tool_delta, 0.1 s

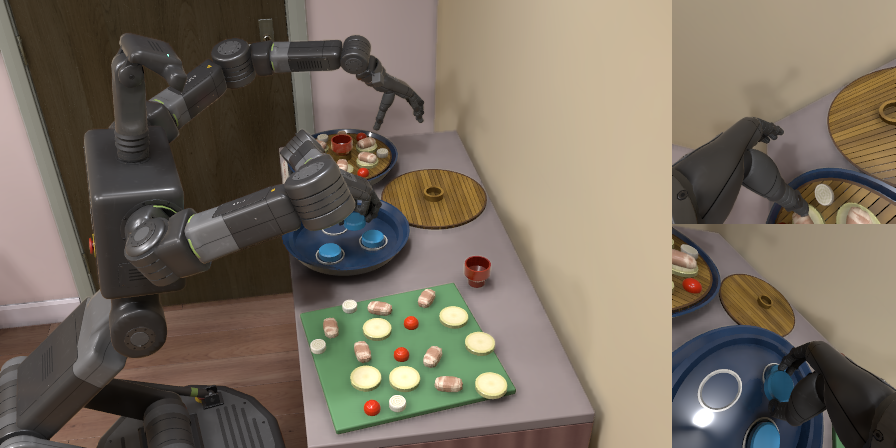R -10 987 1409, 0 100 0, 97 0 24, 44, tips 15 18 124, 24 76 126, 7 77 125, -10 43 56, -22 42 51. L 113 946 1768, 0 100 0, -95 0 -31, 96, tips 15 12 123, 21 -106 124, 4 -106 125, -13 -107 122, -28 -104 102. Base. Camera 1063, -3 58 81, 100 5 0

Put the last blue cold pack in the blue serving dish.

R547481512500501492485t501512498i500494499m500494499r500500501l500500500 L500500500 B500500500
